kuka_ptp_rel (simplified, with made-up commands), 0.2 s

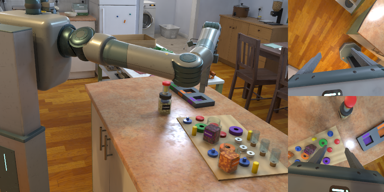R joints 128 98 -112 103 -91 105 -89, 386 -667 182, 1 0 -100, 100 9 1, 78. L joints -27 130 40 123 123 -76 51, 457 311 306, 0 0 -100, 0 -100 0, 128. Torso joints 766. Base. Camera -928 -935 668, 85 36 -39, 41 -91 5

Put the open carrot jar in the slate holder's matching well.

R: PTP_REL {A1 -3.47, A2 5.29, A3 5.94, A4 0.34, A5 -2.15, A6 2.36, A7 -0.88}
L: PTP_REL {A1 -0.11, A2 -0.02, A3 -0.06, A4 0.06, A5 -0.13, A6 0.13, A7 0.04}
SET_torso({t1 1.2})
